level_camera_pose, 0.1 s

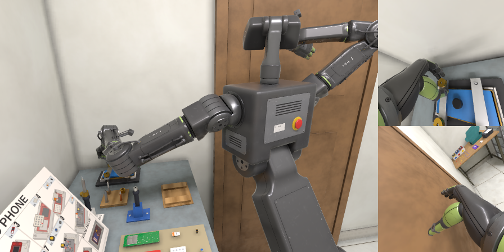R 516 -8 1128, 9 14 99, 97 20 -12, 96, tips 15 -12 123, 21 106 124, 4 106 125, -13 107 122, -28 104 102. L -402 518 998, -1 100 -1, 59 0 -81, 32, tips 15 -24 124, 24 -71 126, 6 -70 125, -9 -40 62, -21 -38 57. Base. Camera 578, -1 32 95, 100 2 0
R629498532509514599597520488096t500500500i500500500m500500500r500500500l500500500 L400630499499600499559500419032t500500500i500500500m500500500r500500500l500500500 B500500500

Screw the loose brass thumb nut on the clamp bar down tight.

L399630499500600499586499448023t500493499i500504499m500503499r499500503l500499502
